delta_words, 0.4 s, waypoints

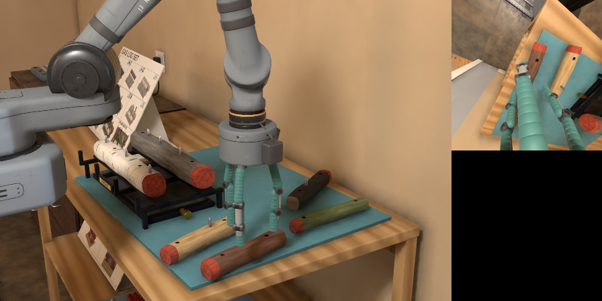R 30 478 954, 0 100 0, -98 0 -18, 79. Base. Camera 562, -1 32 95, 100 2 0

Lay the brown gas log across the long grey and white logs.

R left 1 down 39 away 4 tipright 1 B500500500
